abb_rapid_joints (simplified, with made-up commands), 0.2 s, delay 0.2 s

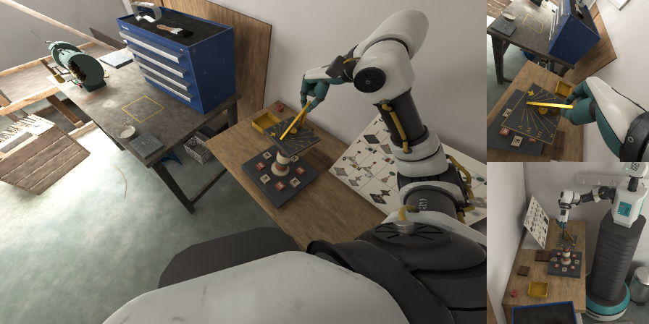R joints 29 58 134 68 -98 27, 419 -308 365, 2 2 -100, 96 27 2, 0, tips 15 38 124, 16 56 126, 7 45 62, -10 43 56, -22 42 51. Torso joints 437. Base. Camera 61 -24 679, 55 -14 -82, -25 -97 0
MoveAbsJ [28.7,57.9,133.9,68.3,-98.5,27.2], v10, fine, tool0;
g_MoveTo 0.0;
Set_thumb [15.4,37.8,124.2];
Set_index [16.1,55.6,125.6];
Set_middle [6.6,44.9,62.4];
Set_ring [-10.1,42.6,55.8];
Set_little [-21.9,41.8,50.7];
Set_torso [437.1];
Set_base [0.0,0.0,0.0];

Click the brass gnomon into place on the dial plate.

MoveAbsJ [27.9,59.3,133.4,69.2,-96.8,26.9], v30, fine, tool0;
g_MoveTo 0.5;
Set_thumb [17.6,50.9,119.6];
Set_index [18.0,43.3,121.0];
Set_middle [6.6,44.9,62.2];
Set_ring [-10.6,42.1,56.2];
Set_little [-21.6,41.8,50.7];
